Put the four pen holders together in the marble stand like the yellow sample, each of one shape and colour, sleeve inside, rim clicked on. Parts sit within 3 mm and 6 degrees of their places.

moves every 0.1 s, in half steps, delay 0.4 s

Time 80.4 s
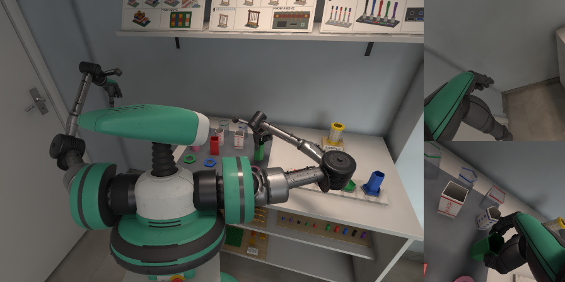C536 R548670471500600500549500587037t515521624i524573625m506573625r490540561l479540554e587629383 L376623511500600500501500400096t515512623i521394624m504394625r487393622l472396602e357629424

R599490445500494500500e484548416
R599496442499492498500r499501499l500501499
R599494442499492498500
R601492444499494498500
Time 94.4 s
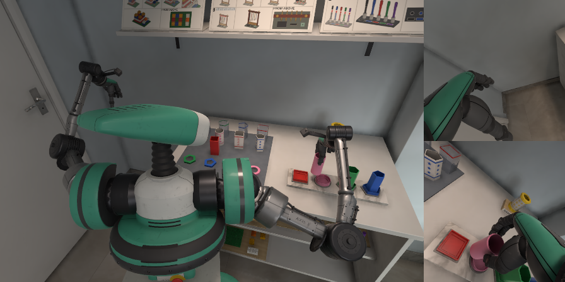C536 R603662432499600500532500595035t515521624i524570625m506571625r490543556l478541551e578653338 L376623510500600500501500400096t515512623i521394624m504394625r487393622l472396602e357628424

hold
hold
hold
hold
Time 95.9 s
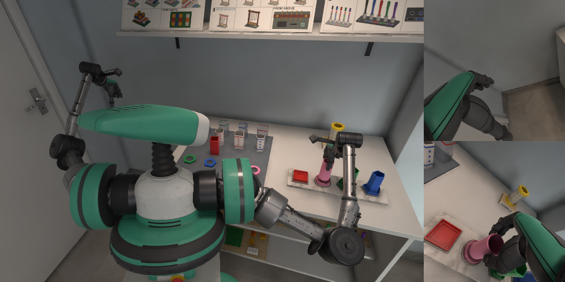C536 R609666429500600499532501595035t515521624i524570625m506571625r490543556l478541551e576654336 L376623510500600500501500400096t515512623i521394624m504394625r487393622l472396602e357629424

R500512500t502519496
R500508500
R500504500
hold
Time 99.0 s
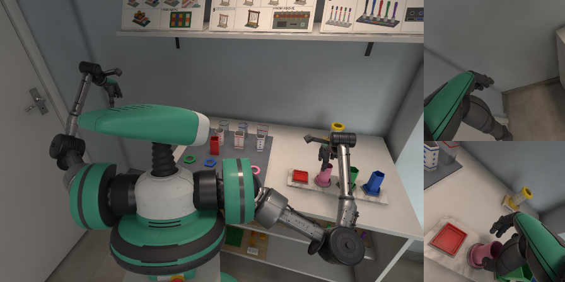C536 R603666432500600499532501595049t515515624i524578626m506579625r490540565l478539558e577654337 L376623510500600500501500400096t515512623i521394624m504394625r487393622l472396602e357629424

R402496549501496502500e523472548
R401494548500494500500e525464556
R399496549e525460563
R400494550501496502500e520456576
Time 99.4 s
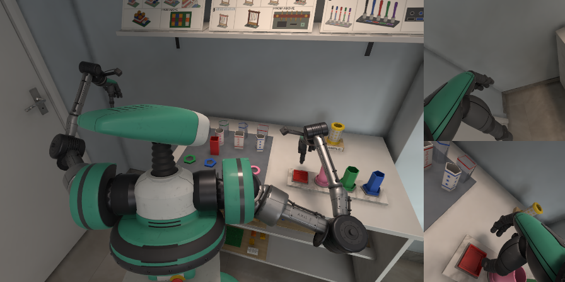C536 R584664443500600499530501595053t515513624i523581626m506581625r490540566l478539559e580651342 L376623510500600500501500400096t515512623i521394624m504394625r487393622l472396602e357629424

R402494549501496502500
R401494548501494502500
R401498548
R402494549501496502500
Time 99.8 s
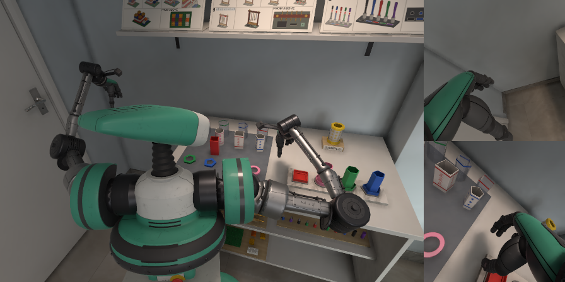C536 R563663454501600499527501596054t515513624i523581626m506581625r490540566l478539559e586644354 L376623511500600500501500400096t515512623i521394624m504394625r487393622l472396602e357629424

R402494549501494502500
R402494549
R401494548500496500500e462444599
R401494548500496500500e456444594
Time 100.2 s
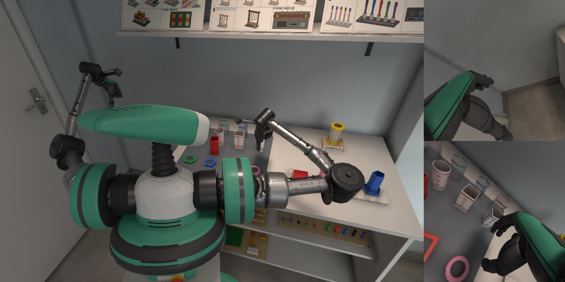C536 R542662464500600499524501597054t515513624i523581626m506581625r490540566l478539559e588632372 L376623510500600500501500400096t515512623i521394624m504394625r487393622l472396602e357628424

R402494549501494502500
R401494548
R407498546501496502500
R414502542503496500500e435478569
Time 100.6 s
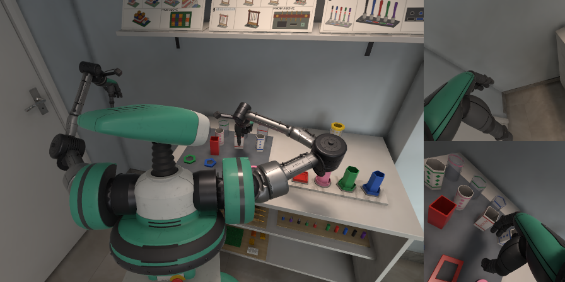C536 R522661475500600499521501598054t515513624i523581626m506581625r490540566l478539559e583621394 L376623510500600500501500400096t515512623i521394624m504394625r487393622l472396602e357629424

R436508531503496500500e452484546
R460514517
R483510508
hold
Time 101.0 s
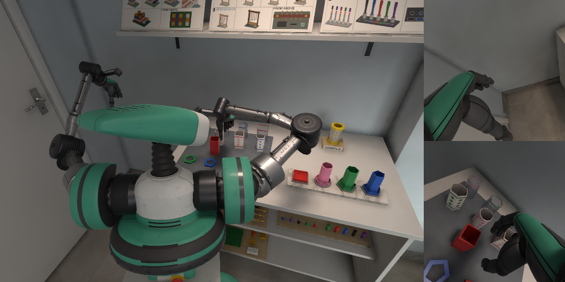C536 R502660486500600499518501598054t515513624i523581626m506582625r490540566l478539559e571612413 L376623510500600500501500400096t515512623i521394624m504394625r487393622l472396602e357629424

hold
hold
hold
hold
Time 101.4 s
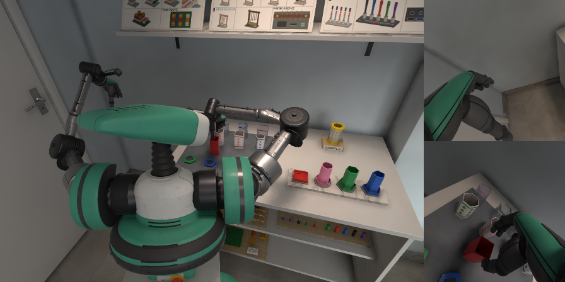C536 R495662490500600500517500599054t515513624i523581626m506582625r490540566l478539559e563610420 L376623510500600500501500400096t515512623i521394624m504394625r487393622l472396602e357628424

R502496499
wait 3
R497514500
R497530500
R497540500498498501500
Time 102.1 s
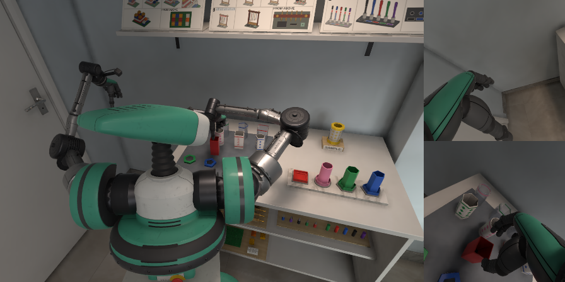C536 R495662490500600500517500599054t515513624i523581626m506582625r490540566l478539559e564610420 L376623511500600500501500400096t515512623i521394624m504394625r487393622l472396602e357628424

R499542498
R500538500500500500500
R500532500
R500518500
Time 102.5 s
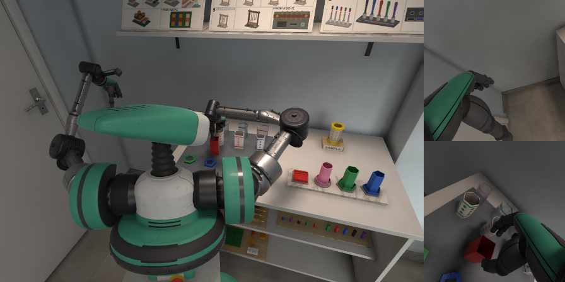C536 R494665490500600500517500599054t515513624i523581626m506582625r490540566l478539559e563611420 L376623510500600500501500400096t515512623i521394624m504394625r487393622l472396602e357628424

hold
hold
Rt500503500i500497500m500497500
Rt500505500i500495500m500495500
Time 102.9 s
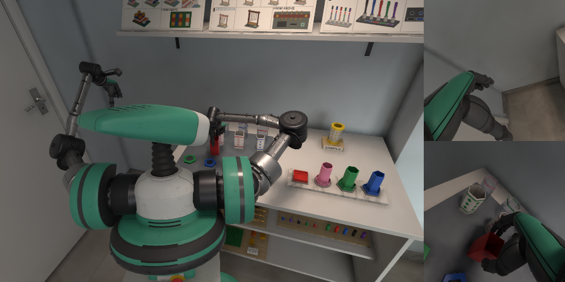C536 R494673490500600500516500599054t515513624i523581626m506582625r490540566l478539559e563615422 L376623511500600500501500400096t515512623i521394624m504394625r487393622l472396602e357628424

hold
Rt500504500i500495500m500495500
Rt500504500i500495500m500495500
Rt500504500i500495500m500495500
Rt500504500i500494500m500495500
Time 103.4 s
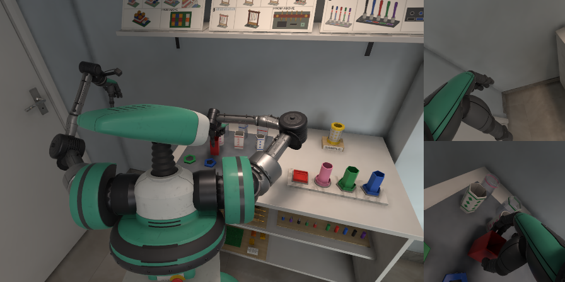C536 R494674490500600500516500599049t515515624i523579626m506579625r490540566l478539559e564615422 L376623510500600500501500400096t515512623i521394624m504394625r487393622l472396602e357628424

Rt500503500i500498500m500499500
Rt500510498i500496499m500496499r500500498l501500499
Rt501518496i499493498m500494497r500500497l501500497
R500496497t501520495i499491498m500492497
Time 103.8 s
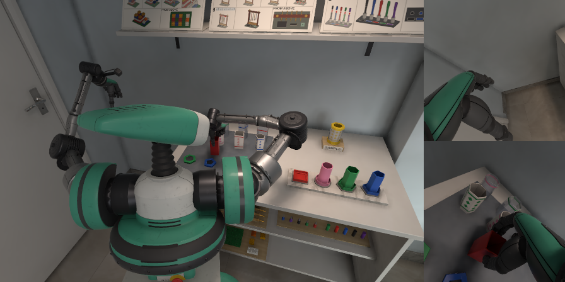C536 R494674490500600500516500599040t515518625i524573626m506573625r490540566l478539559e564615422 L376623510500600500501500400096t515512623i521394624m504394625r487393622l472396602e357628424

R505484496t501520496i499489498m500490497r500500497e501486494
R516468491r500500497l501501498
R540464477t502519496l501501498
R568470464500502500500r500500497l501501498
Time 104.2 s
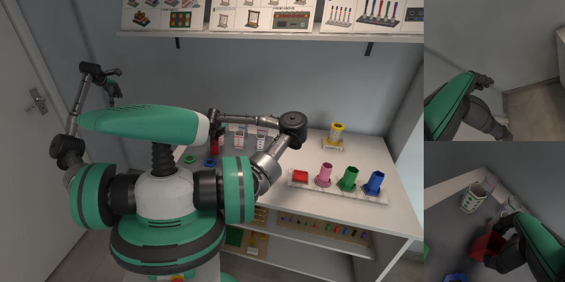C536 R494674490500600500516500599037t515520624i524572625m506573625r490540564l479539558e564615422 L376623511500600500501500400096t515512623i521394624m504394625r487393622l472396602e357628424

R588480454r500500497l500500498
R596486448499502498500
R597490446499504498500r500501497l500500498
R596492448500506500500
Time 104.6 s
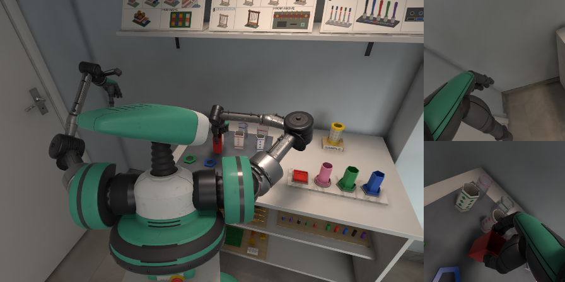C536 R500668486500600500516500599037t515520624i524572626m506572625r490540561l479540555e567613418 L376623511500600500501500400096t515512623i521394624m504394625r487393622l472396602e357628424

R599494448500506500500
R599494448499506498500r499501499l500501499
R597492446499506498500
R597492446499506498500e512556396
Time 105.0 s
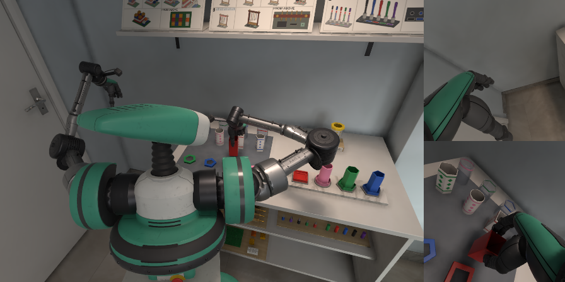C536 R520665475500600500519500598037t515520624i524572626m506572625r490541558l479540553e580619400 L376623510500600500501500400096t515512623i521394624m504394625r487393622l472396602e357628424

R599492448499506498500r500501499l500501499e504562402
R597494449499506498500e494562409
R599492448500506500500e485556414
R597492446500506500500e480550420
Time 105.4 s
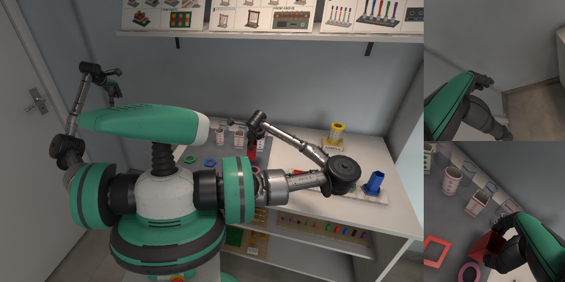C536 R540664464500600500523500597037t515520624i524572626m506572625r490542557l479541552e588629378 L376623511500600500501500400096t515512623i521394624m504394625r487393622l472396602e357628424

R597494446499506498500e477544430
R596494448499506498500e474540439
R594496449499506498500e475532446
R587502452499506498500e476526455
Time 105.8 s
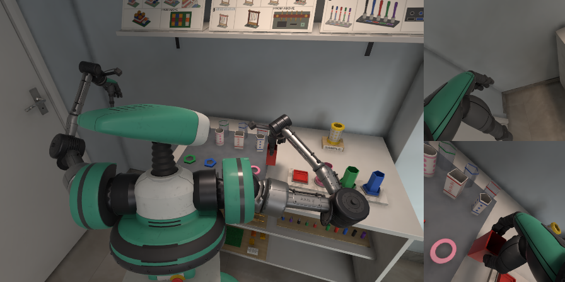C536 R560663452499600501527500596037t515520624i524572626m506572625r490542556l478542551e587642357 L376623510500600500501500400096t515512623i521394624m504394625r487393622l472396602e357628424

R565508466e481518469
R540512480500502500500
R516510491
R505504496
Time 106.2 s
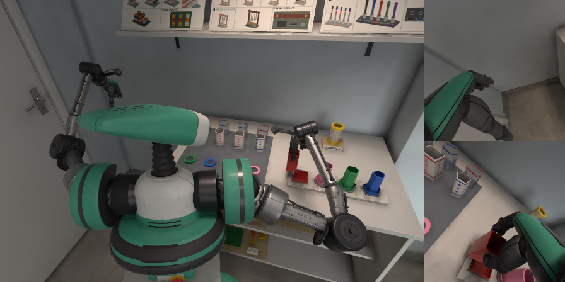C536 R580663441500600500531500595037t515520624i524572626m506572625r490542556l478542551e581651344 L376623510500600500501500400096t515512623i521394624m504394625r487393622l472396602e357629424

hold
hold
hold
Rt503520496r500501500
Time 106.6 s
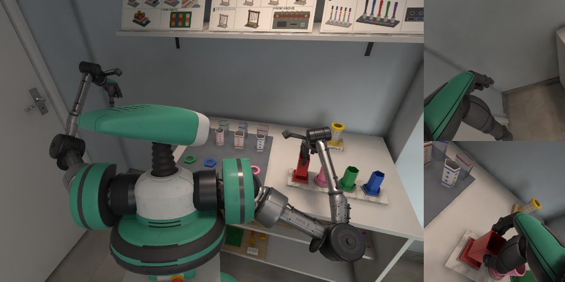C536 R587665437500600500532500595037t515520624i524572626m506572625r490542556l478542551e578654338 L376623510500600500501500400096t515512623i521394624m504394625r487393622l472396602e357629424

R500502500
R499506498
R500512497500500503500
R500516497
R500518500
R500518500
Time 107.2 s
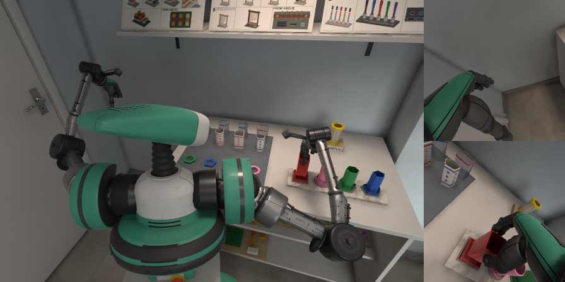C536 R587665437500600500532500595037t516520625i524572626m506572625r490543556l478542551e578654338 L376623510500600500501500400096t515512623i521394624m504394625r487393622l472396602e357629424

R500516500
R499514498
R499510498
R500506500e497508500
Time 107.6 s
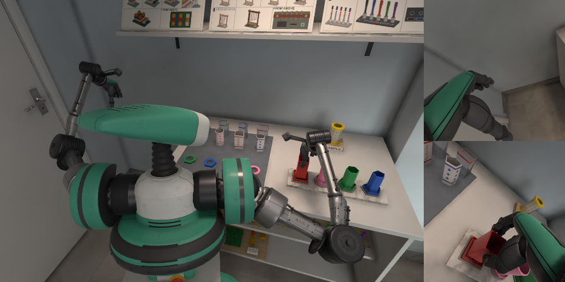C536 R587668437499600500532501595037t517520625i524572626m506572625r490543556l478542551e577654337 L376623510500600500501500400096t515512623i521394624m504394625r487393622l472396602e357629424

hold
R500502500
hold
hold
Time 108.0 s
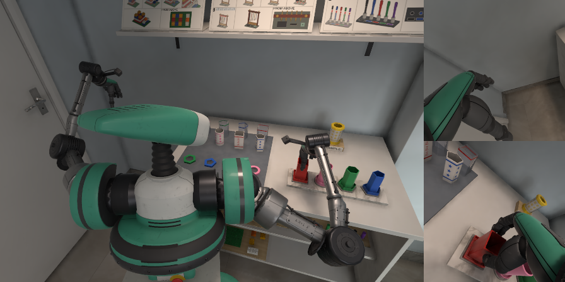C536 R587671437499600500532501595037t517520625i524572626m506572625r490543556l478542551e576655336 L376623510500600500501500400096t515512623i521394624m504394625r487393622l472396602e357629424

Rt500510498i499495499m500496499
Rt501500500i500499500m500499500
Rt500499500i500501500m500501500
Rt500499500i500502500m500502500
Rt500499500i500503500m500503500
Rt500498500i500503500m500503500
Rt500494500i500507500m500506500r500498503l500499503
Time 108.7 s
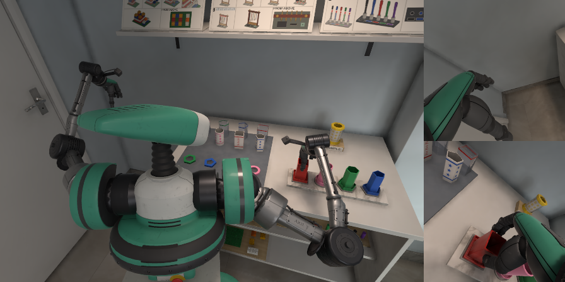C536 R587672437499600500532501595039t516518625i524573626m506573625r490543556l478542551e576655336 L376623510500600500501500400096t515512623i521394624m504394625r487393622l472396602e357629424

Rt499495500i500505500r500497504
Rt499497500r500499505l501498506
Rr500499503l500499504
R500488500l500500503
R500468500r500500502l500500502
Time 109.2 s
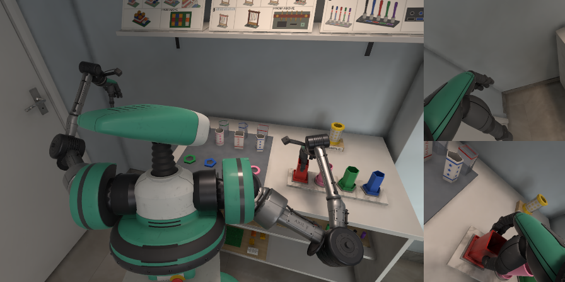C536 R587672437499600500532501595046t516516625i524577626m507577625r490543556l478542551e576656336 L376623510500600500501500400096t515512623i521394624m504394625r487393622l472396602e357629424

R495454506r500500502
R486454518
R474464542500498500500r500500502l500500501e528476547
R456476568500496500500r500500502e533466567
